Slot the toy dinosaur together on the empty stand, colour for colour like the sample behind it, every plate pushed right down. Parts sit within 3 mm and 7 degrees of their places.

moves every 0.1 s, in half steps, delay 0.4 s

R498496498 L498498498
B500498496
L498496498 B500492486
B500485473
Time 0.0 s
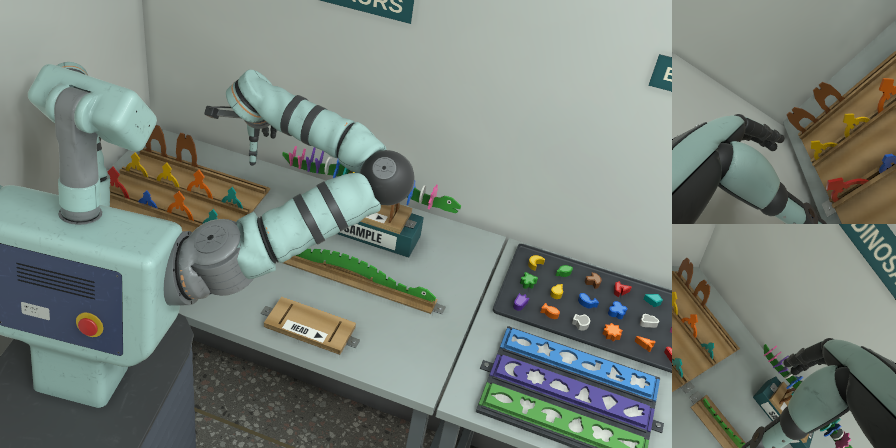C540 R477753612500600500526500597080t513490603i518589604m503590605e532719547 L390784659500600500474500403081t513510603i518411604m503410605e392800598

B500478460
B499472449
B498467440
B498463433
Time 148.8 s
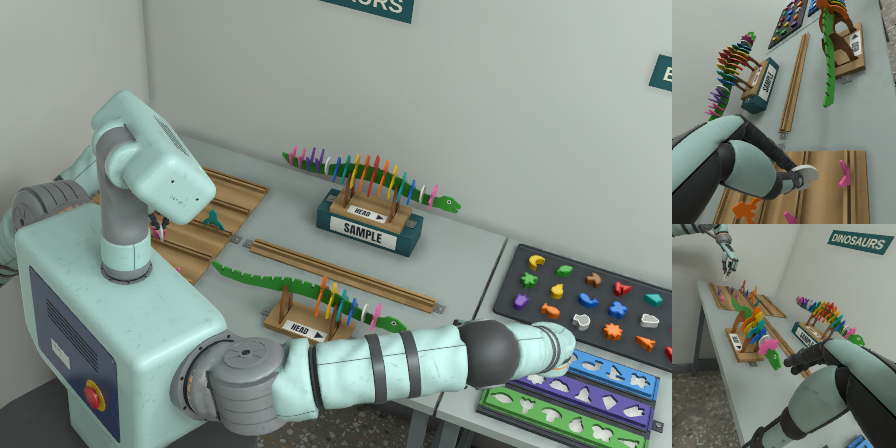C540 R569790514455589502471483594080t513490603i518589604m503590605e559713448 L430797600498600500406498467000t513468604i514456606m505463556e357783549

L592494462498540498500e573502549
L590496462500538500500e578502544
L586498464500536500500e583504533
L580502467500534498500e582506523
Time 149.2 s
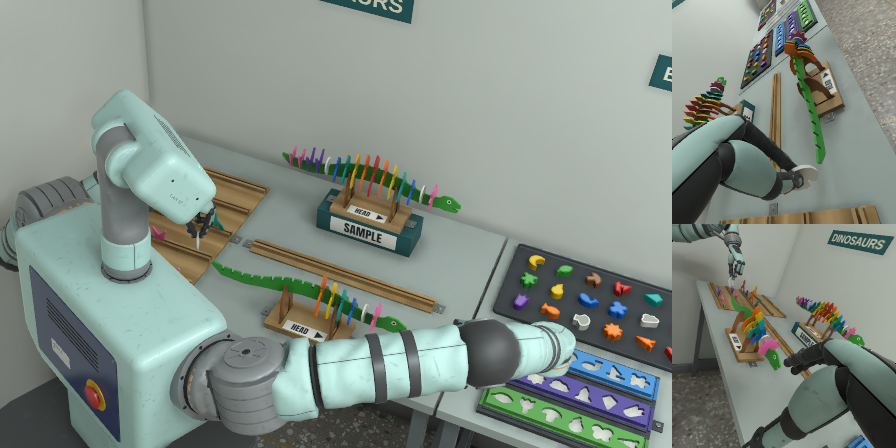C540 R569790514455589502471483594080t513490603i518589604m503590605e559712448 L450795592497600501400497495000t513468604i514456606m505463556e368782562

L567508473500530498500e570506513
L553512477500524498500
L532514484500514498500
L515514492500508498500
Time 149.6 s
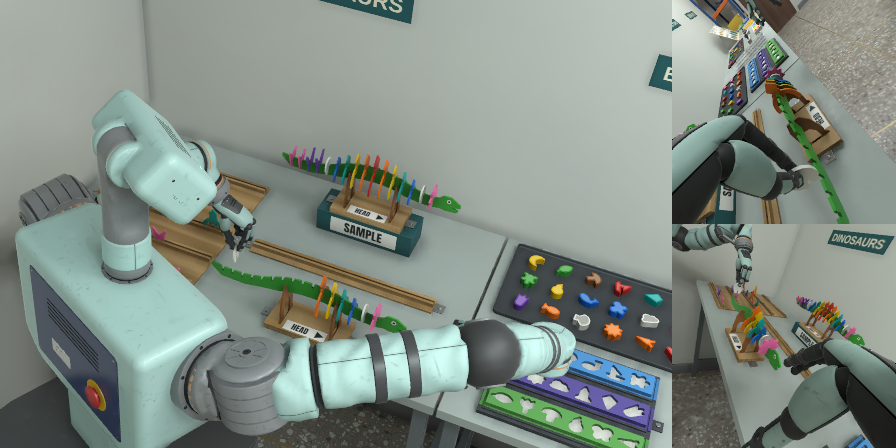C540 R569790514455589502471483594080t513490603i518589604m503590605e559712448 L472795584497600501404497526000t513468604i514456606m505463556e389783573

L505508495
L500500498500500500500
hold
hold
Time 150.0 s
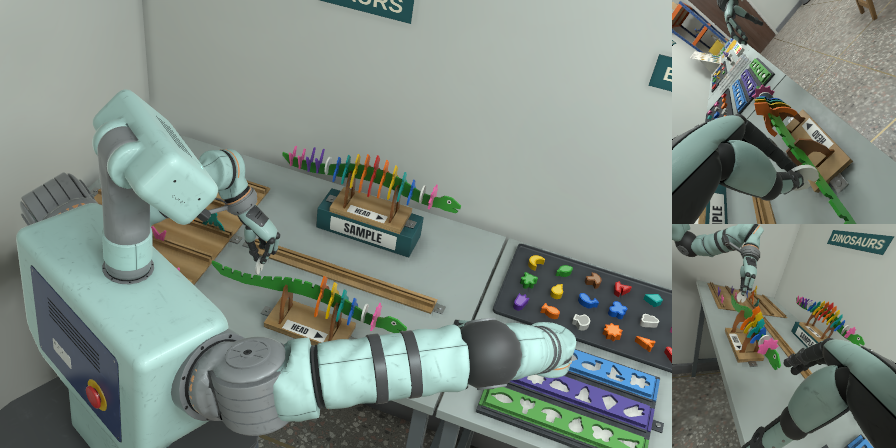C540 R569790514455589502471483594080t513490603i518589604m503590605e559712448 L480799580497600501408497538000t513468604i514456606m505463556e397784573

hold
L498500498499496496500
L498506498499492494500
L498512498
L500514498
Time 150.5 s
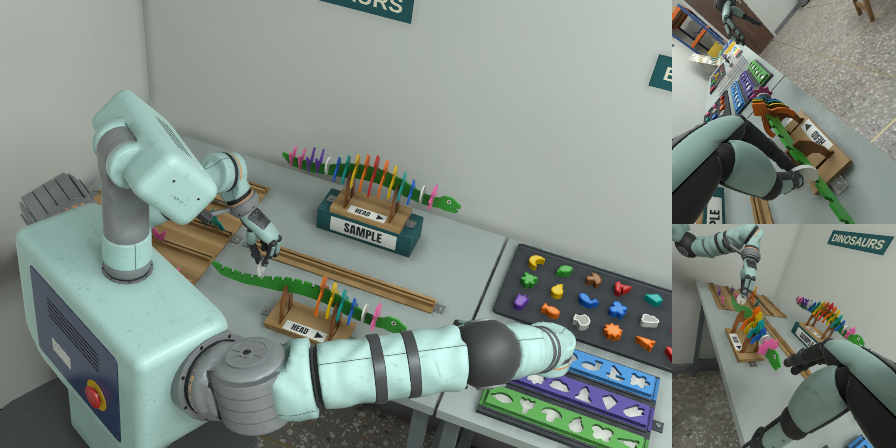C540 R569790514455589502471483594080t513490603i518589604m503590605e559712448 L481799580497600501408497539000t513468604i514456606m505463556e397784573

L500514498500500498500
L498512500
L498506500
L498502500
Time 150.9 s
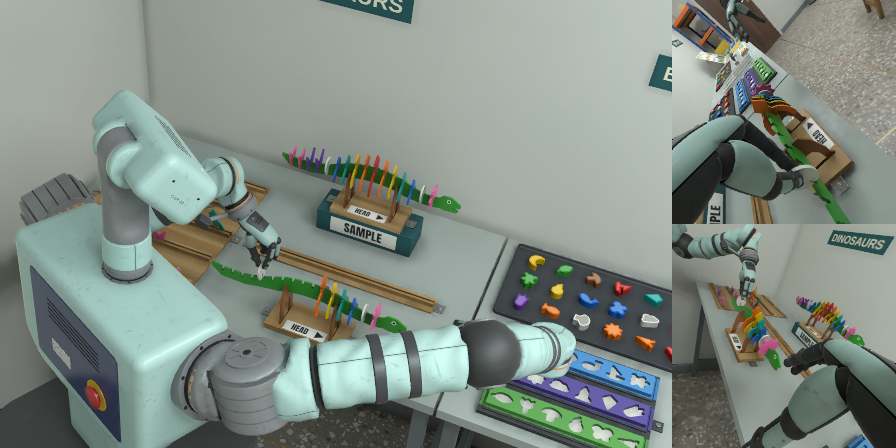C540 R569790514455589502471483594080t513490603i518589604m503590605e559712448 L481802580500600500406500535000t513468604i514456606m505463556e396786570

L498500498
hold
hold
hold
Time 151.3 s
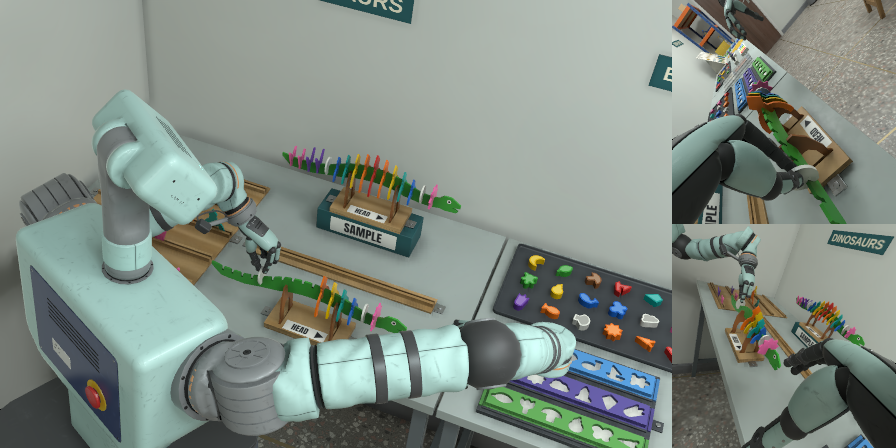C540 R569790514455589502471483594080t513490603i518589604m503590605e559712448 L481804580501600500406500535000t513468604i514456606m505463556e396788568

L498498500
hold
hold
L498500498
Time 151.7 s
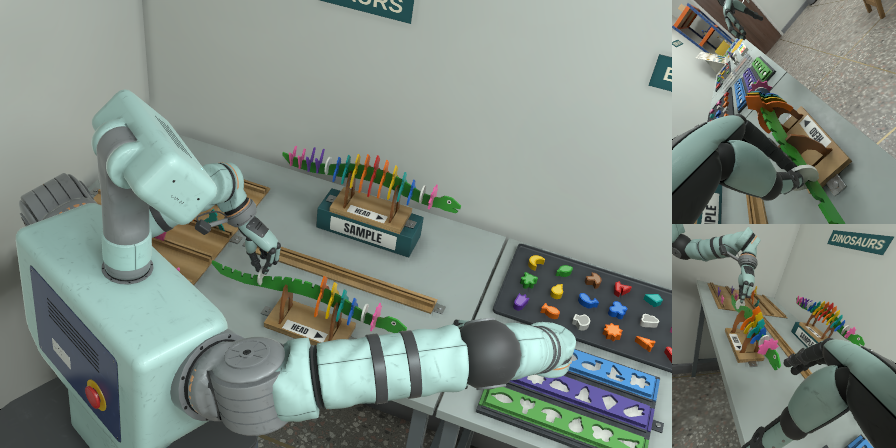C540 R569790514455589502471483594080t513490603i518589604m503590605e559712448 L481805580501600500406500535000t513468604i514456606m505463556e396788568

L498504498e505506493
L498504498500502502500e507506493
Le504502497
L498498498
hold
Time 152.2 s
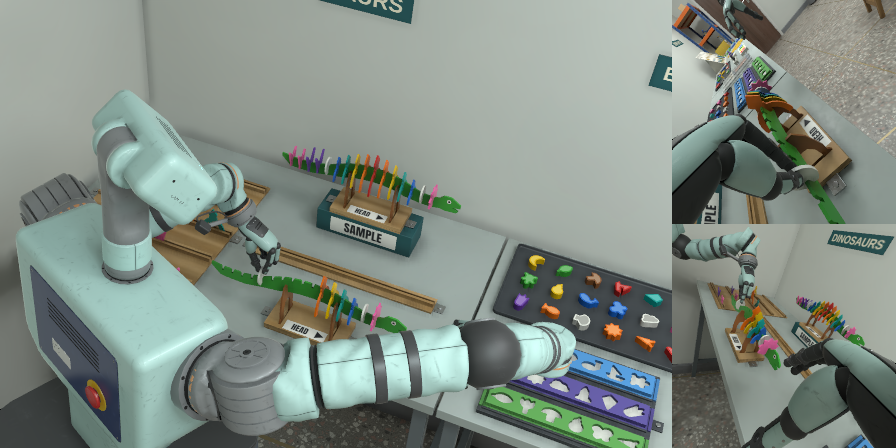C540 R569790514455589502471483594080t513490603i518589604m503590605e559712448 L481805580501600500406500535000t513468604i514456606m505463556e396788568

hold
Li501505499
Lt500498500i500502500
Lt500501500i500500499
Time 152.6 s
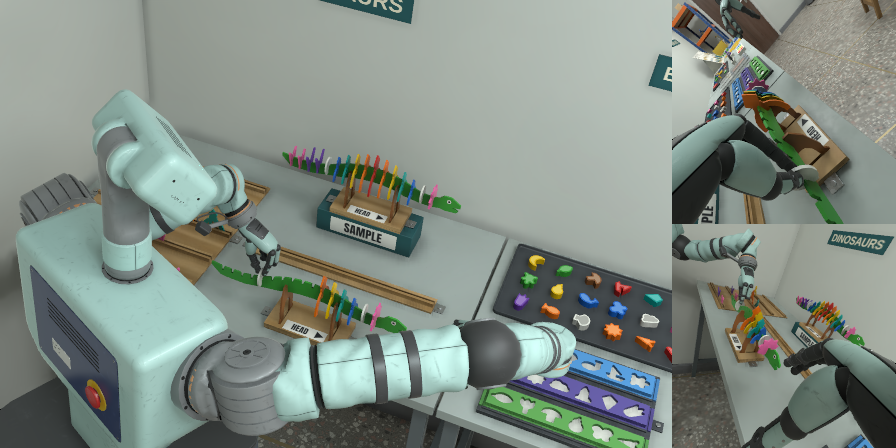C540 R569790514455589502471483594080t513490603i518589604m503590605e559712448 L480806580500600500407500536000t513468604i514456606m505463556e397789567

Lt500502500i500499499
Lt500502500i500498500
Lt500502500i499495500
Lt500503500i499493500
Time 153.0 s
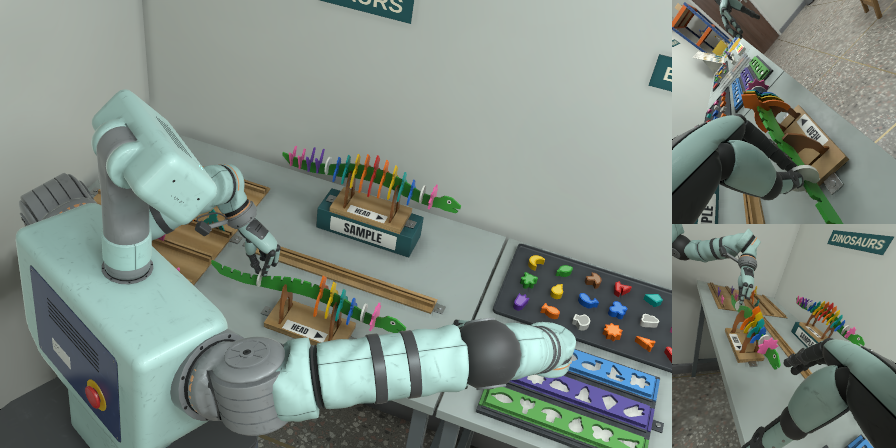C540 R569790514455589502471483594080t513490603i518589604m503590605e559712448 L480806580500600500407500536000t513468605i514455606m505463556e396789567

Li499492499
Lt500501500m500500502
Lt501499500i500497500
L500496500t500499500m500499503
